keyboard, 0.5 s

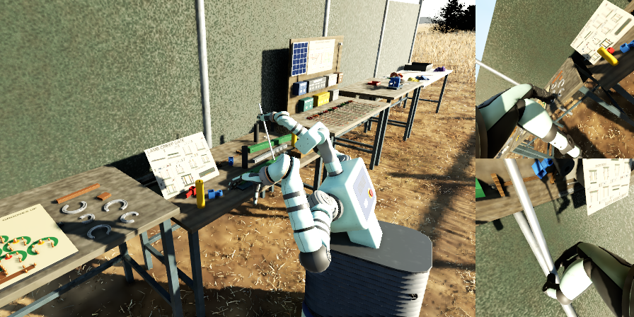R 151 537 1921, -18 -13 97, -96 24 -15, 1, tips 16 29 90, 16 48 91, 5 38 52. L 10 543 892, -35 94 3, 83 32 -45, 81, tips 13 10 103, 18 -89 104, 3 -90 105. Base. Camera 883, -1 41 91, 100 2 0

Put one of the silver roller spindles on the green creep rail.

R> d29 r11 s43 i6 j6 x1
